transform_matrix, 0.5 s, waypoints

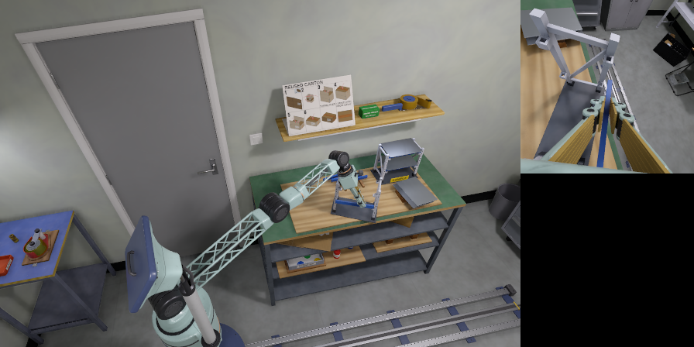R -1130 259 171, -16 47 -87, 85 52 12, 11. Base. Camera 132 868 1678, -47 -56 -68, -72 69 -8
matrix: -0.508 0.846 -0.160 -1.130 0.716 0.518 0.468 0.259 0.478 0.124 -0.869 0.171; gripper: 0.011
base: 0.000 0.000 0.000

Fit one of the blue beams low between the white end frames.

matrix: -0.500 0.846 -0.187 -1.140 0.713 0.525 0.465 0.256 0.491 0.099 -0.865 0.172; gripper: 0.001
